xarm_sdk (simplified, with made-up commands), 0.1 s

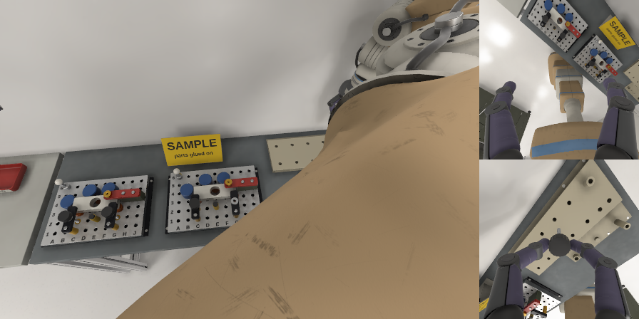R 121 -616 162, 0 -1 -100, -100 6 0, 26, tips 0 -21 146, 0 21 146. L 403 77 527, 0 0 -100, 0 -100 0, 126, tips 0 75 146, 0 -74 147. Base. Head -49 60. Camera 58 -54 721, 33 -37 -87, -75 -66 0
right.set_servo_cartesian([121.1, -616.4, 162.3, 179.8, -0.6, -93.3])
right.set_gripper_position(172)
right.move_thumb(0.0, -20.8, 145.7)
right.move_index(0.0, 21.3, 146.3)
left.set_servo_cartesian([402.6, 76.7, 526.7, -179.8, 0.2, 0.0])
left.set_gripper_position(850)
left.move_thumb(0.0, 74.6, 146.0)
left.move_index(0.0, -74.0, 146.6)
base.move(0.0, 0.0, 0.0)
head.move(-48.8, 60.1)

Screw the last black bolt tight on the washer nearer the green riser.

right.set_servo_cartesian([154.1, -563.7, 166.1, 179.7, 0.2, -78.1])
right.set_gripper_position(73)
right.move_thumb(0.0, -9.2, 141.4)
right.move_index(0.0, 3.3, 140.3)
left.set_servo_cartesian([402.5, 76.7, 526.9, -179.9, 0.1, 0.0])
